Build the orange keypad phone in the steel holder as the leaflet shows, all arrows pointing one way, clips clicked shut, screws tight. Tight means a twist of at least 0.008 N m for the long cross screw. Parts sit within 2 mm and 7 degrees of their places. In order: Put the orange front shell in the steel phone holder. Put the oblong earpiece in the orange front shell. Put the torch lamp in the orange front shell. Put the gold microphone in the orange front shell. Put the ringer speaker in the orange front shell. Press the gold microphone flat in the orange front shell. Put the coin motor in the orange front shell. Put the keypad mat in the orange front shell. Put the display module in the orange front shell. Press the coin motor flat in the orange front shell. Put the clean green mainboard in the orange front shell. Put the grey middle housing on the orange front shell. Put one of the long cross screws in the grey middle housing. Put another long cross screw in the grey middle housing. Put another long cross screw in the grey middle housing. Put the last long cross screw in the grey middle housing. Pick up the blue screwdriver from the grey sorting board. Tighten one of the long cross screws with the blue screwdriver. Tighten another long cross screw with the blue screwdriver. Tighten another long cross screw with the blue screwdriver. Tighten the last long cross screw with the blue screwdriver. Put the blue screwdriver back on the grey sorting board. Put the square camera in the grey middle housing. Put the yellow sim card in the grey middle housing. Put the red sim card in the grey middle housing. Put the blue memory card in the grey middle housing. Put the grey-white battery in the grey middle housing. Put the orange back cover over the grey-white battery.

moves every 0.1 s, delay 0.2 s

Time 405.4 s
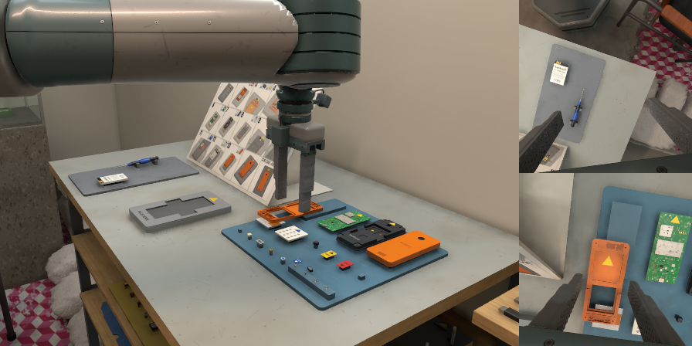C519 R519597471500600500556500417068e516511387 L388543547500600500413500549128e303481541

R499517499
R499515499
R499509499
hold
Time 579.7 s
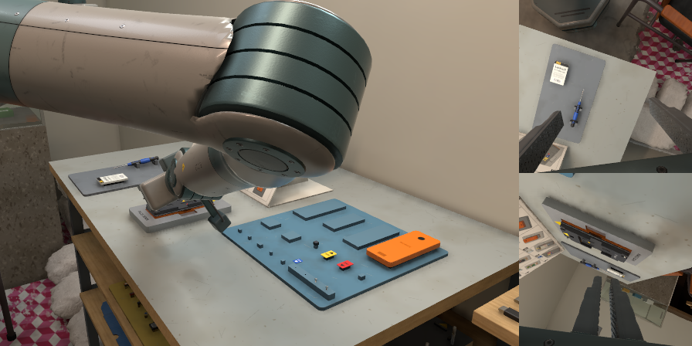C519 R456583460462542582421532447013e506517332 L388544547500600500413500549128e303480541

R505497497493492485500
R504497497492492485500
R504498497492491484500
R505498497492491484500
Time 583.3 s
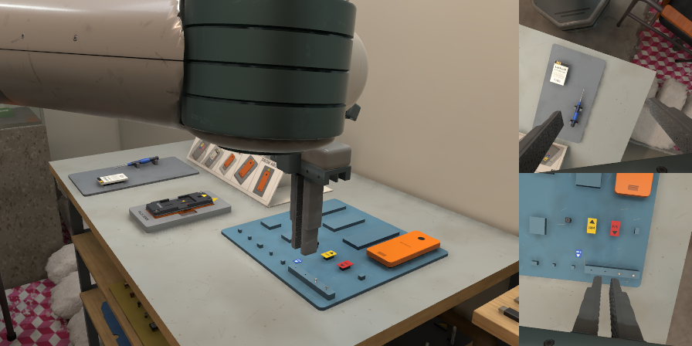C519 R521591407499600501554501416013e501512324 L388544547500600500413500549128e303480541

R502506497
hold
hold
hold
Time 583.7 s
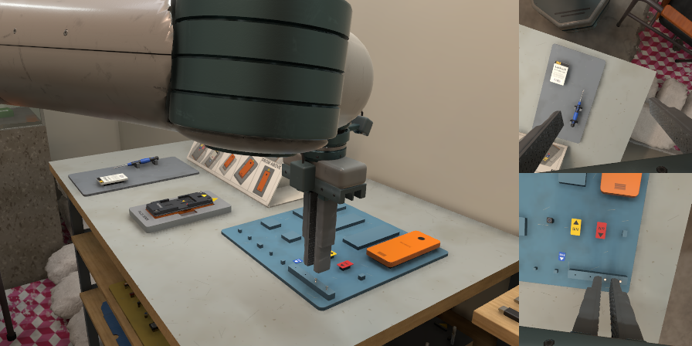C519 R524594405500600500554500416013e501512324 L388544547500600500413500549128e303480541

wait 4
R499505501
R499512501
R499516500
R499515500
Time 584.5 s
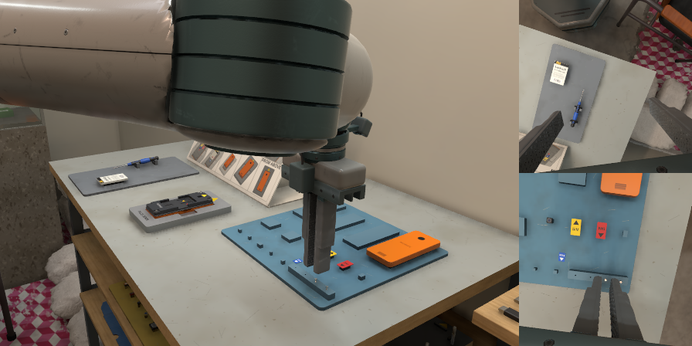C519 R523596405500600500554500416013e501512324 L388543547500600500413500549128e303480541

R499509500
hold
hold
hold
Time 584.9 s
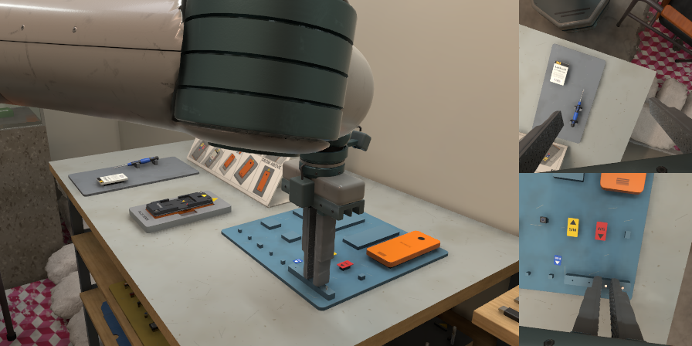C519 R524601405500600500554500416013e502512325 L388544547500600500413500549128e303480541

R498499500500500500487
hold
hold
hold
hold
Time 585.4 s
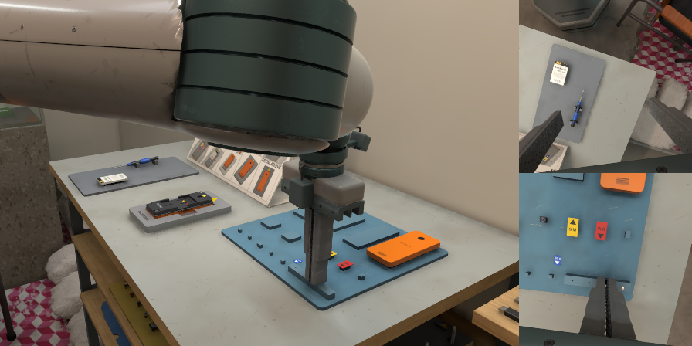C519 R524601405500600500554500416003e502512325 L388543547500600500413500549128e303480541

hold
R499488500
R498476501
R494464508
R488459516
R479465530
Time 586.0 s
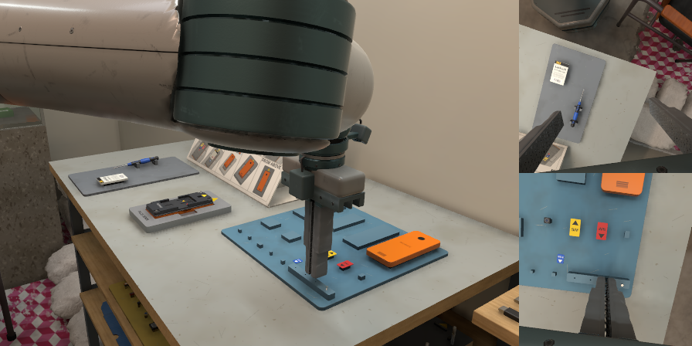C519 R523594406500600500554500416003e502512324 L388544547500600500413500549128e303480541

R472474541
R467485549
R465493553e523504550
R464497554e522502555
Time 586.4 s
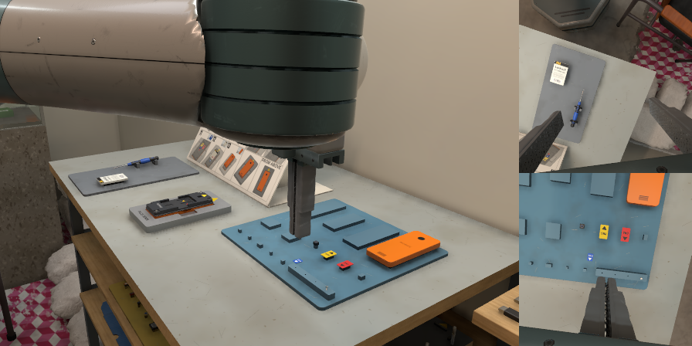C519 R515584419500600500554500416003e507513334 L388543547500600500413500549128e303480541

R464499554e520502559
R464499553e517503561
R464499553e514503562
R464498554e511503564
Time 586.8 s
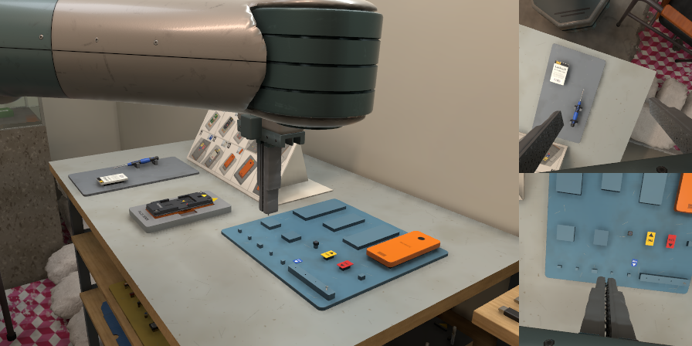C519 R503584438500600500554500416003e513514354 L388544547500600500413500549128e303480541

R464498554e508503565
R464499554e505502565
R464499553
R464501553
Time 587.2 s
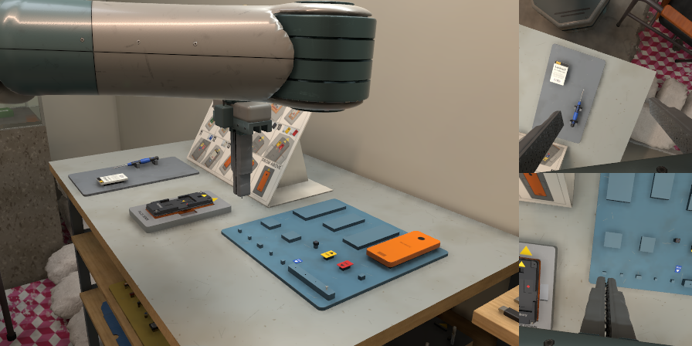C519 R490584457500600500554500416003e517514376 L388544547500600500413500549128e303480541

R466504551
R470513543
R477520534
R486524520
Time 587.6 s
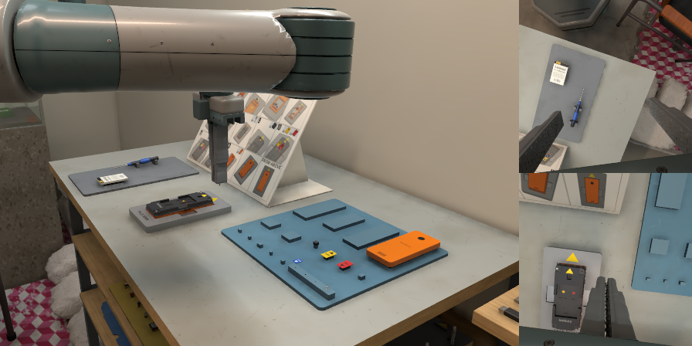C519 R479586475500600499554499416003e515516398 L388544547500600500413500549128e303480541

R493523509
R497515501
R499507499
hold
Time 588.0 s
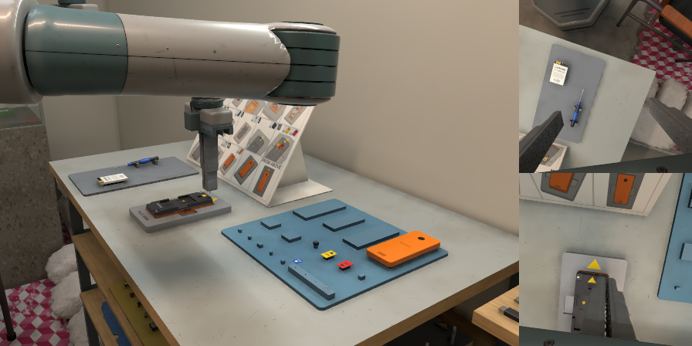C519 R475594480500600500554500416003e513520404 L388544547500600500413500549128e303480541

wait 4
R500499499
hold
hold
R499499499
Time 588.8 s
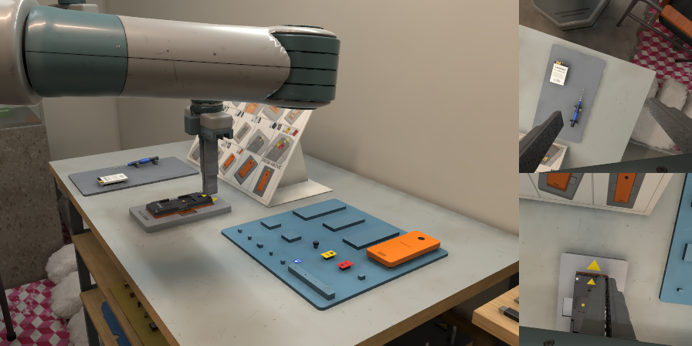C519 R475594480500600500554500416003e514520404 L388544547500600500413500549128e303480541

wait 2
R499501499
R498502499
R498503500
R498503500
R499503500
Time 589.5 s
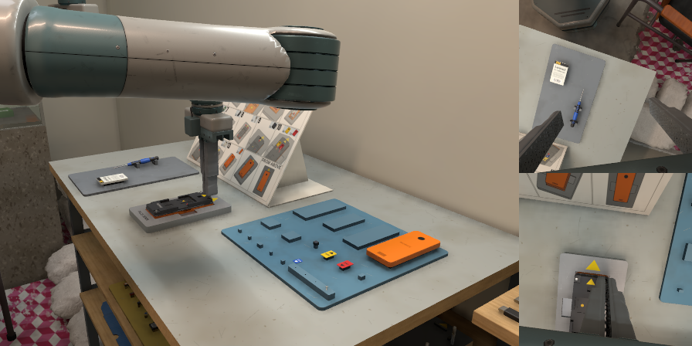C519 R475595480500600500554500416003e513521404 L388544547500600500413500549128e303480541

R499502499
R499501499
hold
hold
